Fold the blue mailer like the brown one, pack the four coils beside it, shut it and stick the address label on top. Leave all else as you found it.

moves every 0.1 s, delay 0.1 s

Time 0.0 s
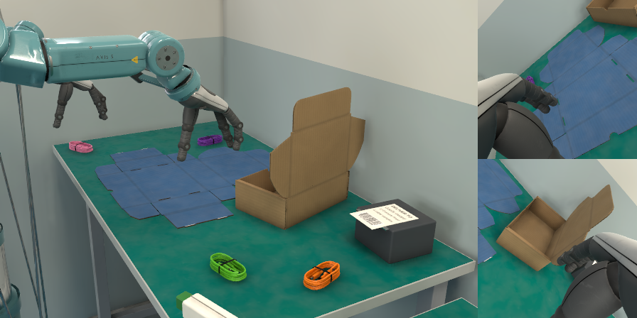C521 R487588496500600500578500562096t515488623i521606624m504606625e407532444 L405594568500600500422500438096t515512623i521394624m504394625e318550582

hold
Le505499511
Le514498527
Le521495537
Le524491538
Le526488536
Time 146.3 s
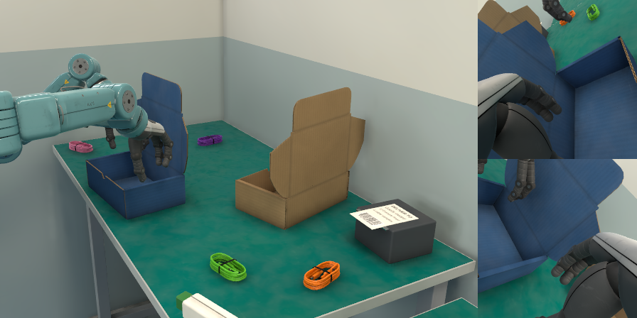C521 R454608523505599513543486589056t515511624i521582625m504582625e413556429 L428615580508600500409507540070t515496625i521411625m504411625e350611576

L490496508496483501500
L494498505497489500500
L498499502499496500500
hold
hold
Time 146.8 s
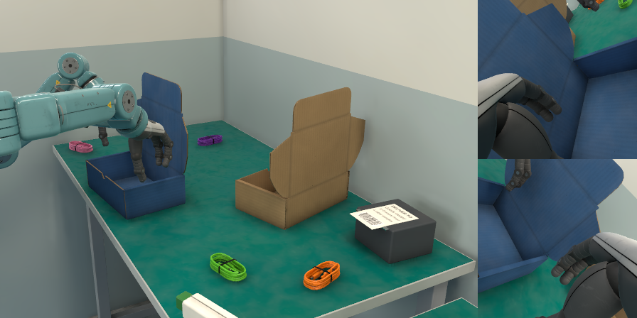C521 R455608523505599513543486589056t515511624i521582625m504582625e413556429 L425613582508600497402508520070t515496625i521411625m504411625e348614574

hold
hold
hold
R499500500
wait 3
L485500515503502499500t500499500
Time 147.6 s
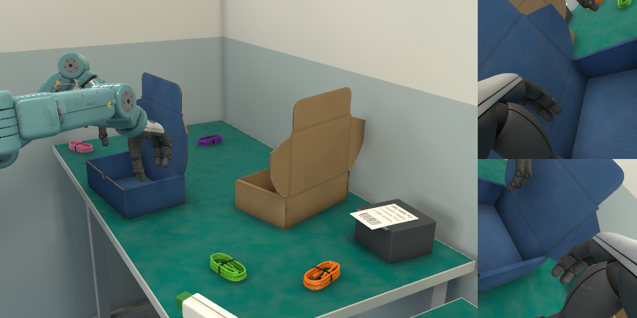C521 R454608523505599513543486589056t515511624i521582625m504582625e413556429 L425613582508600497402508521070t515496625i521411625m504411625e348614574

L470500529505504498500t500492500i500505500m500503500
L462500535507506498500t500498500i500502500m500502500
L462500534507506498500t500495500i500504500m500502500
L463500534507506498500t501484499i500511500m500507500
L463501534507506498500t500498500i500502500m500501500e467500521
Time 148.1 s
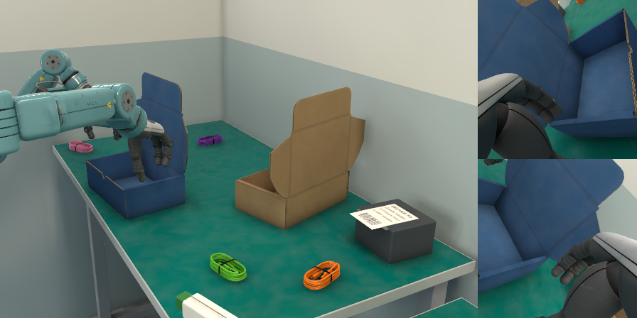C521 R454608523505599513543486589056t515511624i521582625m504582625e413556429 L409613598512599506405509529062t515491625i521415625m504413625e337616582

L463501534507505499500t500504500i500498500m500501500e463497523
L464500535506505498500m500498500e464495521
L470500538507507498500e464489521
L479500540509508498500e472486519
L500500539510507497500
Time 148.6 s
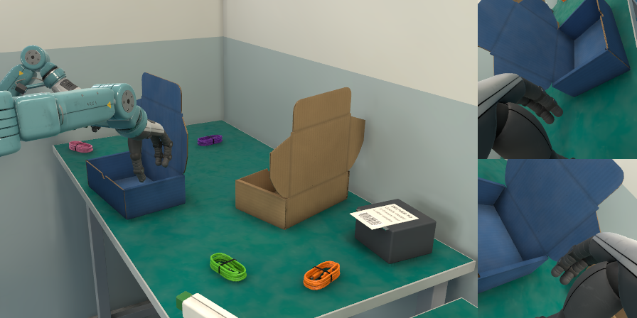C521 R454608523506599513543486589056t515511624i521582625m504582625e413556429 L390613620518597519410508543062t515491625i521415626m504415625e316613595

L522501535509507497500
L537501530508507498500
L543500525508506498500
L545500522508505497500
L546501521507505497500
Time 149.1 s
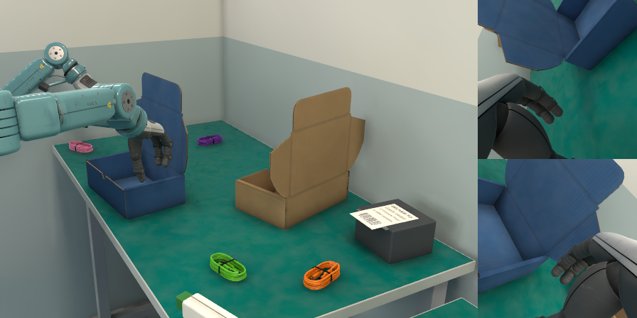C521 R454608523506599513543486589056t515511624i521582625m504582625e413556429 L408613636525592530416505554062t515492625i521415626m504415625e328602600

L547501521507505497500
L545500520507505498500
L534500514506504498500
L522499509504503499500
L516500506503502499500
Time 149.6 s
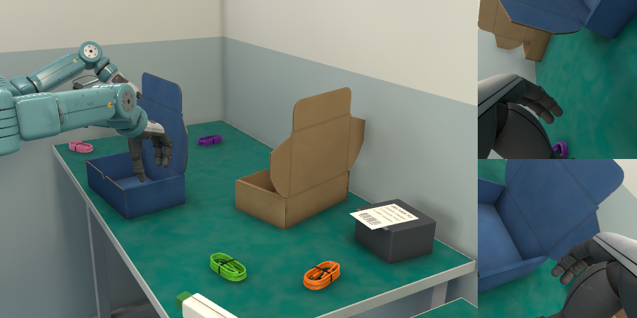C521 R454608523505599513543486589056t515511624i521582625m504582625e413556429 L426614645530588536421502561062t515492625i521415626m504415625e343589599

L514500506503501499500
L515500507502501499500
L515499508502501499500
L511499504502502499500
hold
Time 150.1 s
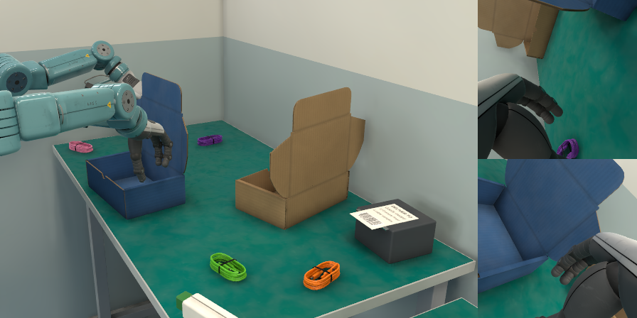C521 R454608523505599513543486589056t515511624i521582625m504582625e413556429 L434613648533586539423501563062t515492625i521415626m504415625e352574597

hold
hold
hold
R499500499 B501500500
R498500498 L499500499 B502501500
R498500497 L498500497 B503501501
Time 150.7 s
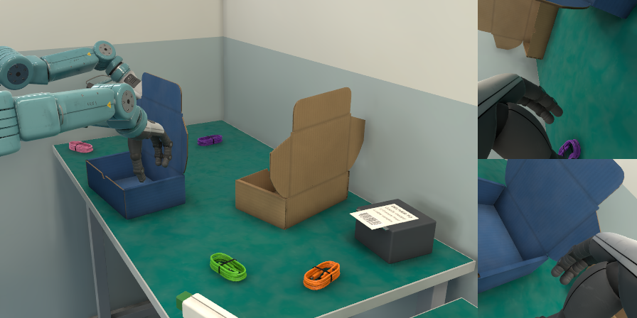C521 R454608523505599513543486589056t515511624i521582625m504582625e413556429 L434613649533586539423501564062t515492625i521415626m504415625e354569596

R497500497 L497501497 B504502501
R496500496 L496501496 B505502501
R495500494 L495500495 B507502501
R494500493 L495500494 B508502501
R493500493e499491491 L495500493 B508503501
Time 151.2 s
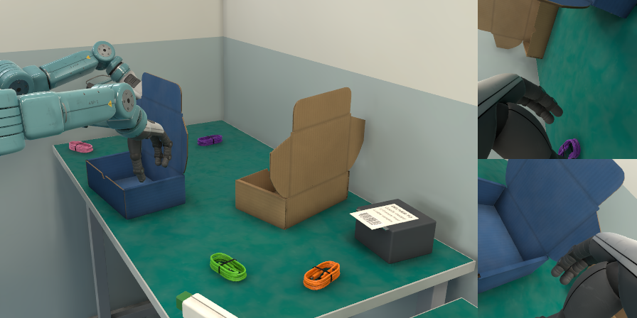C521 R454608523505599513543486589056t515511624i521582625m504582625e416555428 L434613649533586540423501564062t515492625i521415626m504415625e352580599

R492500493e499491492 L494500493 B509504502
R491500492500501500500e499494489 L492500492500501500500 B510504502
R491500491 L492501492 B511504502
R490501490 L492501490e492517498 B512504502
R490500490 L492500490 B513505502
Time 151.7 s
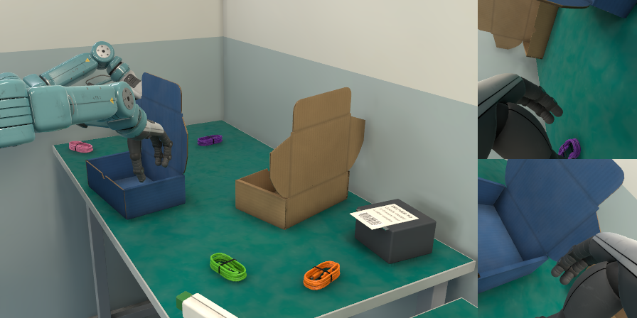C521 R454608523506599513543486589056t515511624i521582625m504582625e421551426 L434614649533586540423500564062t515492625i521415626m504415625e350591604

R489500489 L491501489 B513505502
R489500489 L491501489 B513505503
R488500488499501500500 L490500489500501500500 B514505503
R488500488 L490500489 B515505503
R488500488 L490500488 B515506503
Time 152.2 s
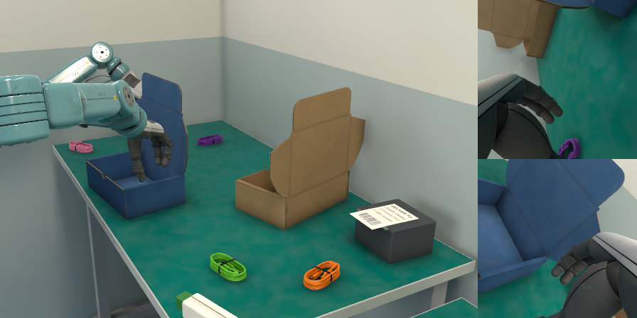C521 R454608523506599512543486589056t515511624i521582625m504582625e427549425 L434613649533585540423500564062t515492625i521415626m504415625e349598609

R487500487 L490500487 B516506503
R486500487500501500500 L489500488500501500500 B516506502
R487501487 L490500488 B516505502
R487501487e496495485 L489500487 B516506503
R487500487 L489500487 B516506503
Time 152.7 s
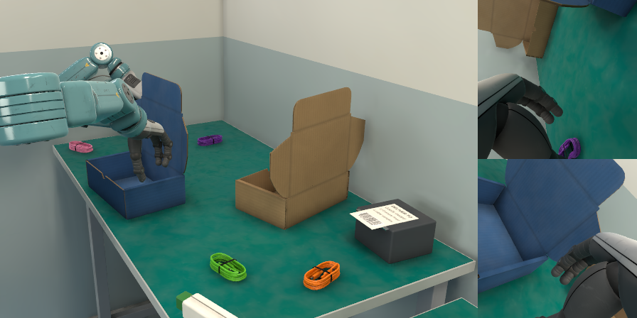C521 R454608523506599512543486589056t515511624i521582625m504582625e433549424 L434614649533585540423500563062t515492625i521415626m504415625e349603613

R487499488 L489501488499501500500 B515506503
R487500487 L490500488 B515506503
R487500486500501500500 L489500487 B515505503
R487500488 L489500488500501501500 B515505503
R488501488 L490500488 B515505502
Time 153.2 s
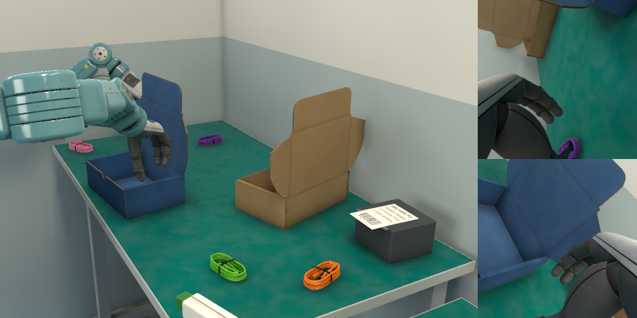C521 R454608523506599512543486589056t515511624i521582625m504582625e440548424 L434614649533586540422501563062t515492625i521415626m504415625e348608619

R488500489 L491500489 B515506502
R489500489 L491501489 B514505502
R489500489500501501500 L491500490 B513505503
R489500489 L491499490500501500500 B512505503
R490500490 L492500491 B512504502
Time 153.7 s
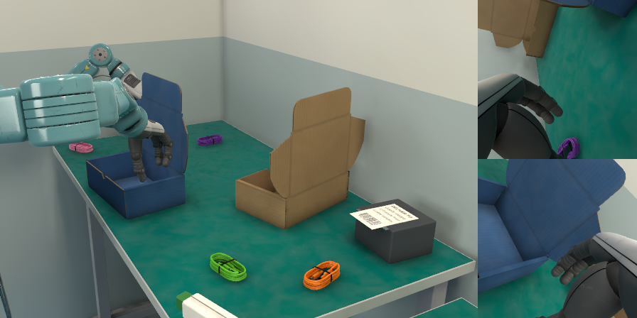C521 R454608523506599513543486589056t515511624i521582625m504582625e445549424 L434613649533586540422500563062t515492625i521415626m504415625e349611623

R491500492 L493500492 B511504502
R492500491 L494500491 B510504502
R492500493 L494500492e497506496 B509503501
R493500494500501500500e497496495 L494500493 B508503501
R495500494e497496495 L495500494 B507503501
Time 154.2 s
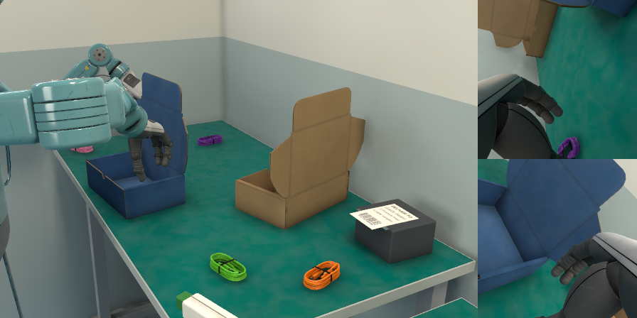C521 R454608523505599513542486590056t515511624i521582625m504582625e448549424 L434614649533586540422500563062t515492625i521415626m504415625e350613625

R495499495 L495500496500501500500 B507502501
R495500495 L496500496 B506502501
R497501496 L498501496 B504501501
R497501497 L498500498 B503501501
L498500498
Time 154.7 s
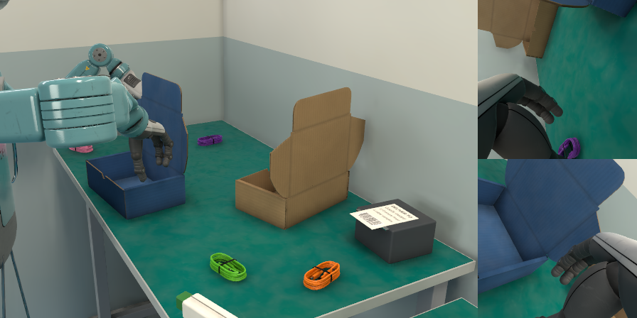C521 R454608523505599512543486589056t515511624i521582625m504582625e449549424 L434614649533586540423500563062t515492625i521415626m504415625e350614626

hold
R500500500
hold
hold
R502501498 L521501510501500499500
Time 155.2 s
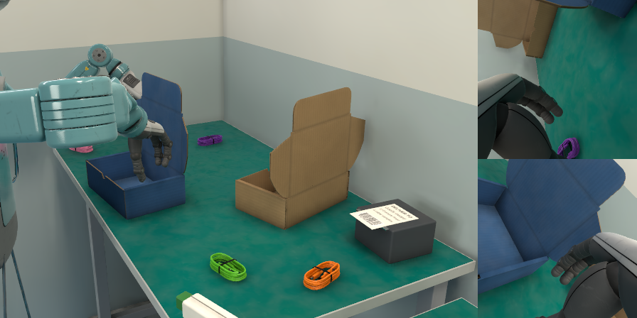C521 R454608523505599512543486589056t515511624i521582625m504582625e449549424 L433614649533586540423500563062t515492625i521415626m504415625e350614626

R503501496500501499500 L542502519502500499500
R503501496 L551502523502501499500
L551502523502501498500
R500500500 L550502523503500497500
L551502523503500497500
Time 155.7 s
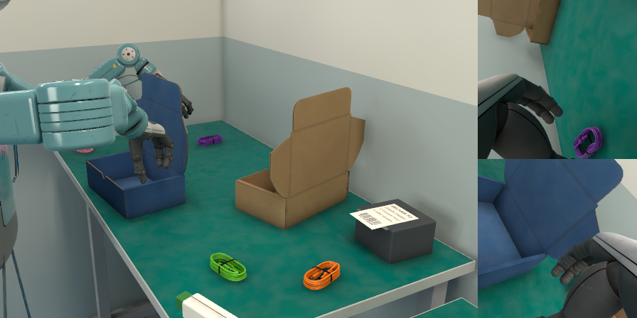C521 R455609522506599512543486589056t515511624i521582625m504582625e449550423 L455615659535584542423500564062t515492625i521415626m504415625e365607628

L551502524503500498500
L548501522503500498500
L530500513
L511500504
hold
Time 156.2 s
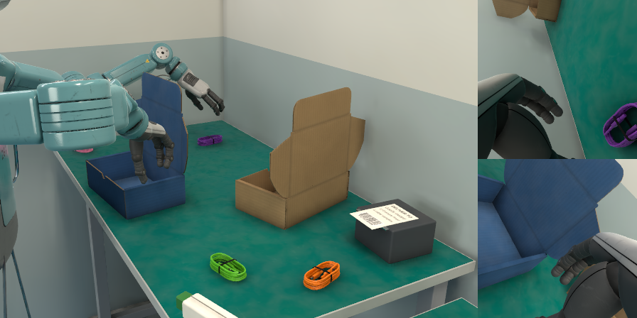C521 R455609522506599512543486589056t515511624i521582625m504582625e449550423 L477615669537581545423500564062t515492625i521415626m504415625e386592626

hold
L500515500500502500500
L500529500500503500500
L500536499500503500500
L500535499500503499500
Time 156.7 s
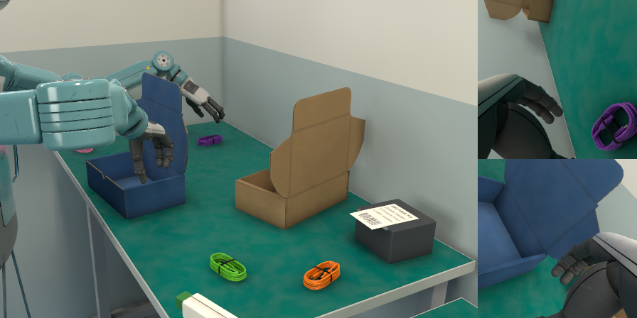C521 R455609522506599512543486589056t515511624i521582625m504582625e449550423 L477623669539581544425500566062t515492625i521415626m504415625e386593625

L500535499
L500533500
L500525500
L500516500
L500508500
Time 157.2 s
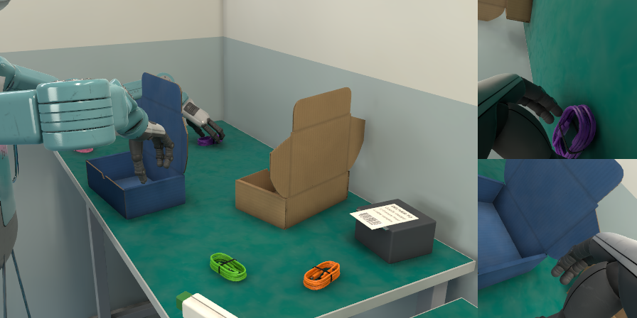C521 R455609522506599512543486589056t515511624i521582625m504582625e449550423 L477639668540581543427501568062t515492625i521415626m504415625e386596623

hold
L500502500500500501500i501499500
hold
hold
Lt500497500i501502500m500503500
Lt500495500i501505500m500505500
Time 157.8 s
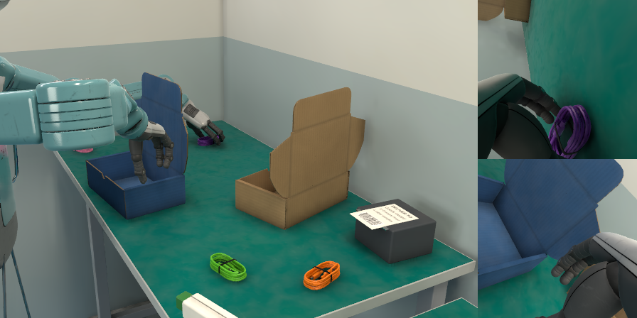C521 R455609522506599512543486589056t515511624i521582625m504582625e449550423 L477640668541581543427501568062t515492625i520415625m504415625e387596623

R500500500 Lm500505500
Lt500496500i501505500m500505500
Lt500496500i501505500m500505500
Lt500496500m500505500
Lt500496500i500505500m500505500
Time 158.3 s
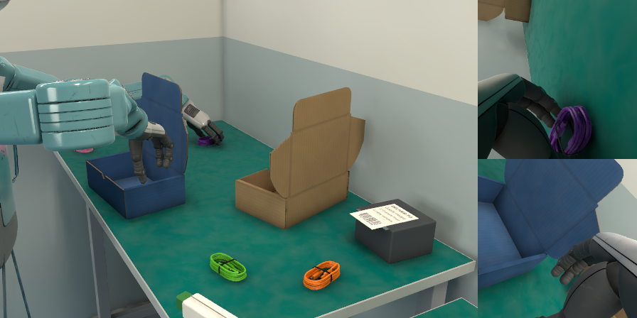C521 R455609522506599512543486589056t515511624i521582625m504582625e449550423 L477640668541581542427501568049t516485625i521418625m504423625e387596623

Lt499496500m500505500
Lt499496500i500505500m500505500
Lt500496500i501505500m500505500
Lt500501500i501505500m500499500
Li501505500m500499500
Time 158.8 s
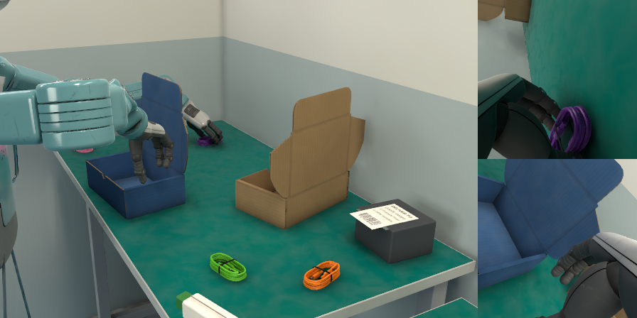C521 R455609522506599512543486589056t515511624i521582625m504582625e449550423 L477640668541581542427501568044t515483625i521422625m504427626e387596623

Li501505500
Li501505500
Li501505500
Li500506500
hold
Li500506500
Li501507500
hold
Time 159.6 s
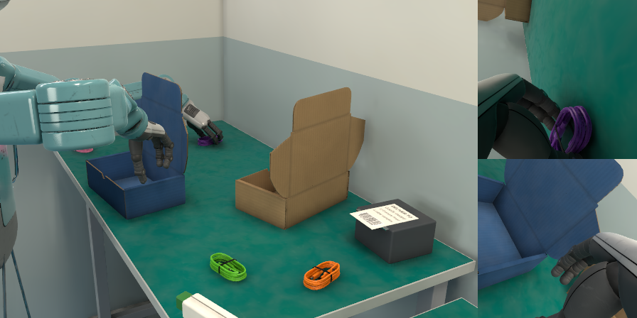C521 R455609522506599512543486589056t515511624i521582625m504582625e449550423 L477640668541581542427501568042t515483625i520427626m504426626e387596623

Li501508500
Li500509499
Li500509499
Lt500493499i500506498m500503499
Lt501484497i500509497m500505498
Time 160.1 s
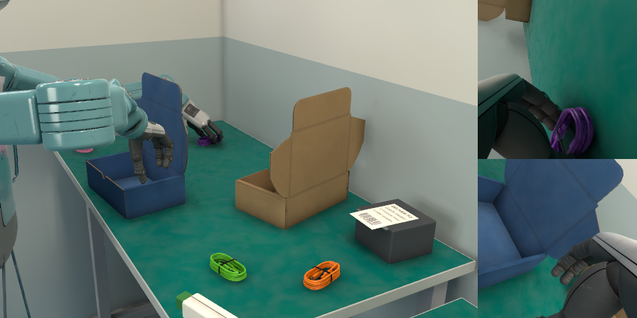C521 R455609522506599512543486589056t515511624i521582625m504582625e449550423 L477640668541581542427501568040t515485625i521433626m504427626e387596623

Lt502477496i500513496m500507498
Lt502478496i500515496
Li500516496m500506499
Li500516495
hold
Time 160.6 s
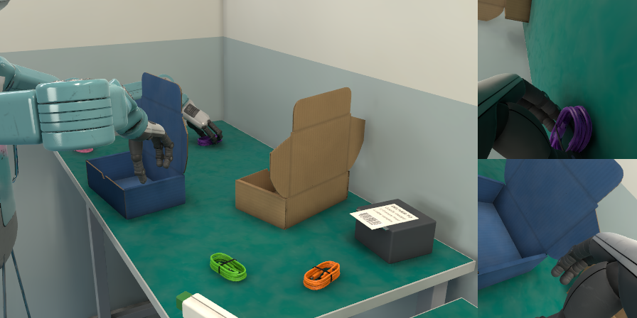C521 R455609522506599512543486589056t515511624i521582625m504582625e449550423 L477640668541581543427501568036t515481624i521432626m504429625e387596623

Lm500506498
hold
L499501500
L499495500
L499486501
L499470500t501482496i499514496m500504498e499498502
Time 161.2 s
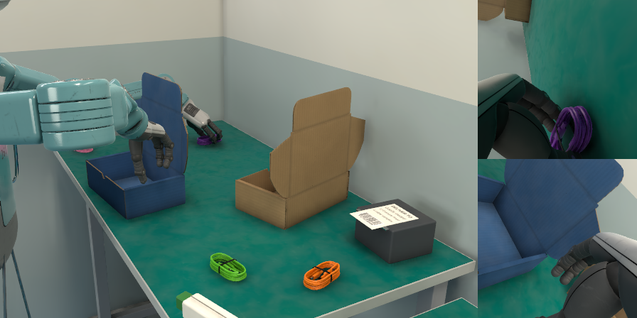C521 R455609522506599512543486589056t515511624i521582625m504582625e449550423 L477637668540581543427500568035t515481624i521433626m504430625e386596623

L497458499t501485497i499512497m500503499
L489457495
L478463490499499501500
L468473485t501484497m500504499
L462481482499499501500t501482496i500514496
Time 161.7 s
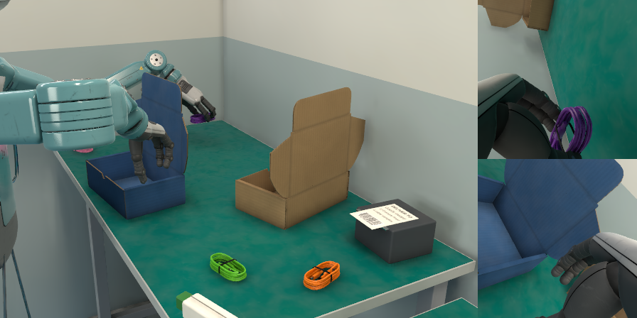C521 R455609522506599512543486589056t515511624i521582625m504582625e449550423 L468618665539582543426500567036t515481624i521432626m504429625e378600627

L459487481498498502500t502480496i500515496m500506499
L458490480t502479495i500516495m500506498e467519502
L458490480498499502500
L457490480498499502500
L457490481497498502500
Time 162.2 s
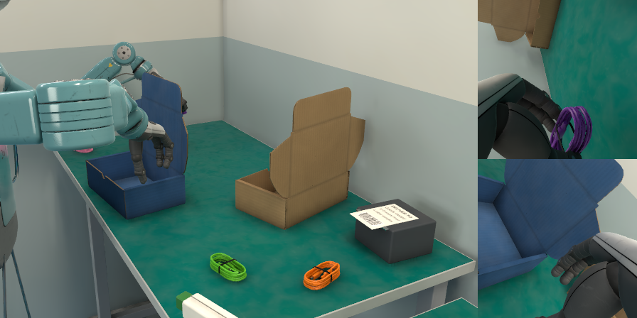C521 R455609522506599512543486589056t515511624i521582625m504582625e449550423 L446611654536583542424500565035t515481624i522433626m504430625e360609628

L460491482
L475495488
hold
Lt502482497i499513497m500504499
Lt501485497i499511497
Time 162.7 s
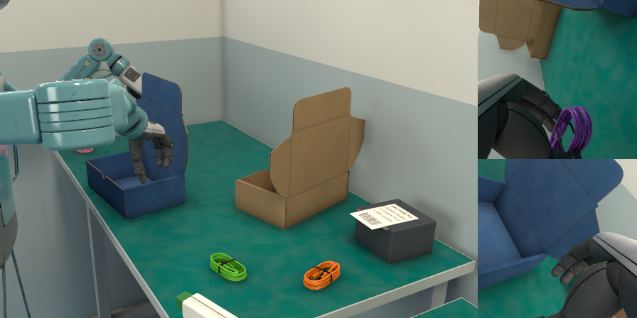C521 R455609522506599512543486589056t515511624i521582625m504582625e449550423 L435609649534585541423500564036t515481624i522433626m504430625e351611628

hold
Li499512497
R500500501 L501500501 B499498501
R501500502 L503500503 B498497502
R501500502500501500500 L504499503 B498496503
R501500503 L504500504500501500500 B498495504
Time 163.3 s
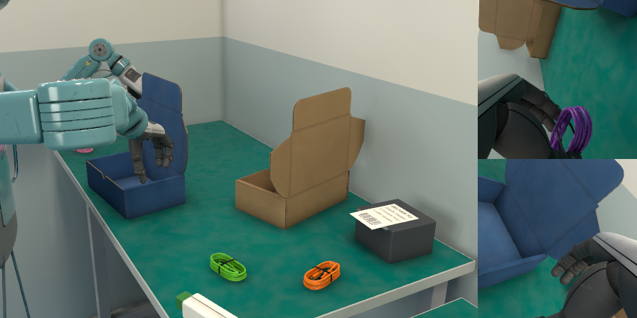C521 R455609522506599512543486589056t515511624i521582625m504582625e449550423 L435609649534585541423500564036t515482624i521433626m504429625e351611627

R501500504500501500500 L505501505 B497493505
R501500504 L506500505500501500500 B497492506
R501500505500502500500 L507499505500501500500 B496491506
R502500506 L508500506500501500500 B496490507
R502500506500502500500 L508500507500502500500 B495490508
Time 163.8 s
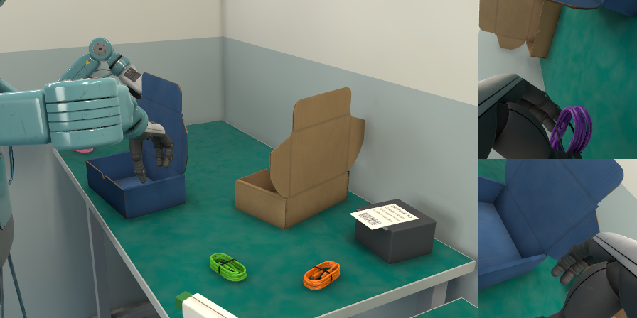C521 R455609522506599512544486589056t515511624i521582625m504582625e452550423 L435609649534585541423500564036t515482624i521433626m504429625e351609624

R501500506 L509500507500502500500 B495489508
R501500508500502500500 L510500509500502500500 B495488509
R502500508 L511500509 B494487509
R503500508500502500500 L511500509500502500500 B494486510
R502500507501502500500 L510499509500502499500 B494486510
